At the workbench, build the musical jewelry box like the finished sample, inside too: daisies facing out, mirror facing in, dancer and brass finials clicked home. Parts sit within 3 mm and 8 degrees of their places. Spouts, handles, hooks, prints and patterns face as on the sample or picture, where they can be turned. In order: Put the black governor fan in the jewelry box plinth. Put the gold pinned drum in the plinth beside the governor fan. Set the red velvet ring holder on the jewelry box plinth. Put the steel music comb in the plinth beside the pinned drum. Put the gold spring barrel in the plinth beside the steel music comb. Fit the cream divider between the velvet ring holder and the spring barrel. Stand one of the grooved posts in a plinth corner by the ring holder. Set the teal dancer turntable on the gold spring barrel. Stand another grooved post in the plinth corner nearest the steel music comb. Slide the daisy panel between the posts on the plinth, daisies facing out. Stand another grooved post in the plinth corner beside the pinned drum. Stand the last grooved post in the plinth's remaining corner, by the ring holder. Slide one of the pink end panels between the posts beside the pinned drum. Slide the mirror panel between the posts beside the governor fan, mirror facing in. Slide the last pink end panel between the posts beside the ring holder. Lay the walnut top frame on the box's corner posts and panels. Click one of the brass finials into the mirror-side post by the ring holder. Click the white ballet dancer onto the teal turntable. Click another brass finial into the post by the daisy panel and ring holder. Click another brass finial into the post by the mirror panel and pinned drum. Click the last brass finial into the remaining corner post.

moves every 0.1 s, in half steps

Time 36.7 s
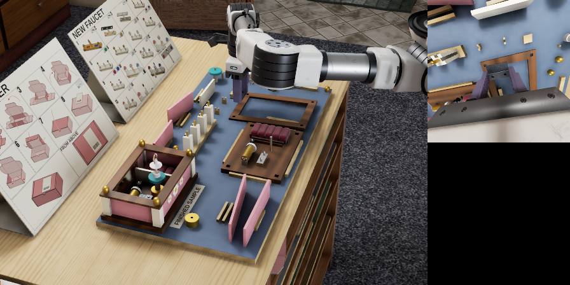C535 R516747657500600500536500593042e529675572

R521482381
R521482381
R521482381
R521484379e565480390
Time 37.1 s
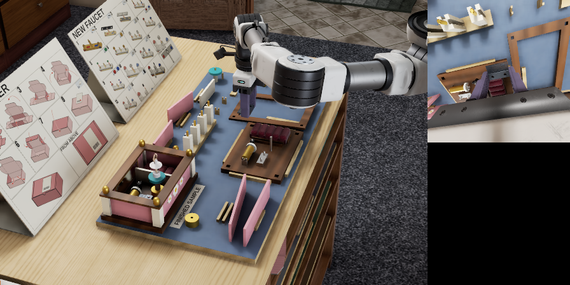C535 R519744636500600500536500593042e539672549

R521484379
R521484379
R520486383
R519496394e582496420
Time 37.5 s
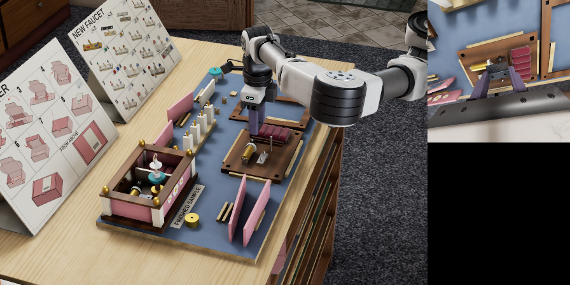C535 R524741610500600500536500593042e554669528

R516512410e572504434
R511530440500500500500e548512458
R505540467e523518478
R502536488
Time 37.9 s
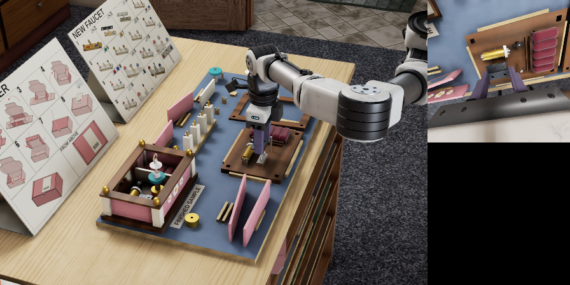C535 R526747599501600500536500593042e565671519

R499522496
R500510500
hold
hold
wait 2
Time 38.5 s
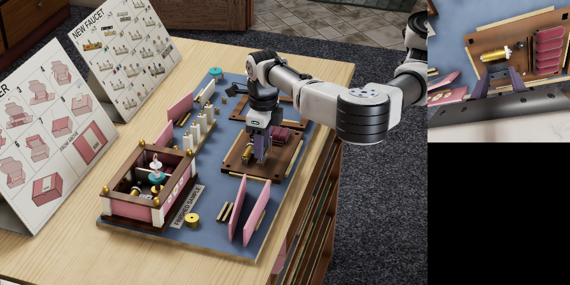C535 R526749599501600500536500593042e565673519

R500502500
R500508500
R500512500
R500512500
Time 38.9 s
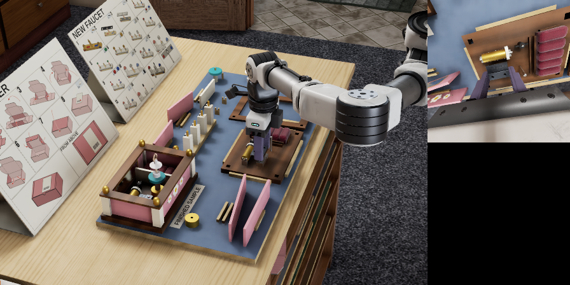C535 R526750599501600500536500593042e564674519

R500510500
R500508500
R500508500
R500508500
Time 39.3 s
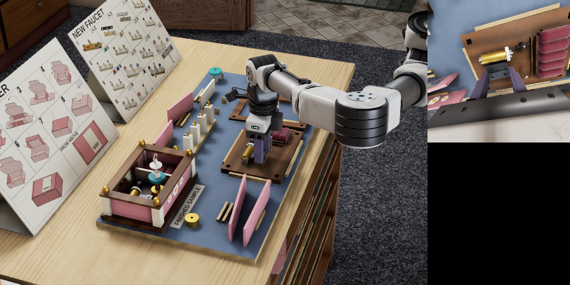C535 R526752599501600500536500593042e564675519

R500508500
R500508500
R500506500
hold
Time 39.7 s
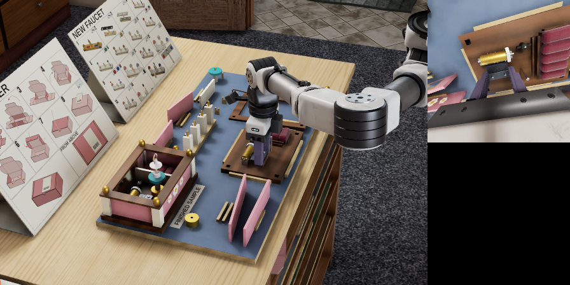C535 R526754599501600500536500593042e564676519

hold
R500502500500500500510
R500502500500500500508
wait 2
R500494500
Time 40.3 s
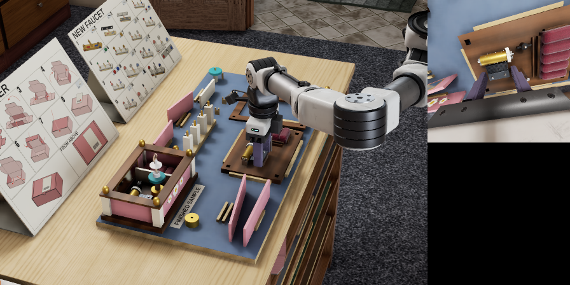C535 R526754599501600500536500593052e564676519

R500484500
R497468496
R490450487500498500500e515470495
R475446468500498500496e525468490
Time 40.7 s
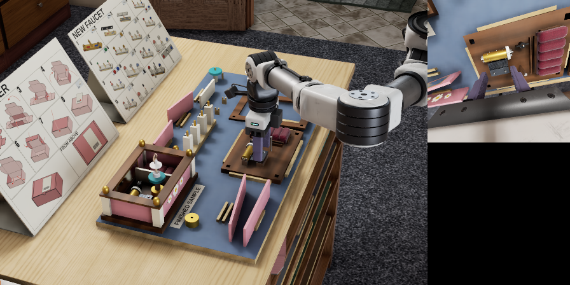C535 R526750598500600500536500593050e565673518

R454462443
R437484421500496500500
R427500410e522512484
R422508405500496500500e516512487
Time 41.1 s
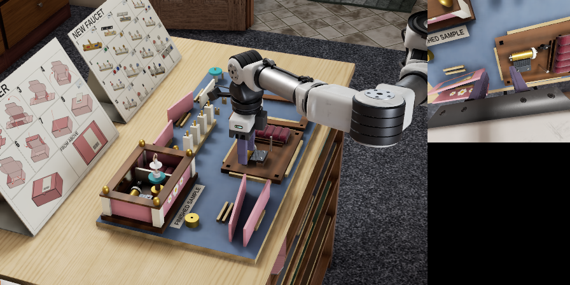C535 R516743586501600500534500594046e571672515

R422512403500496500500e511516490
R421512401500496500500e501520496
R421512401500496500500e498516498
R422512403
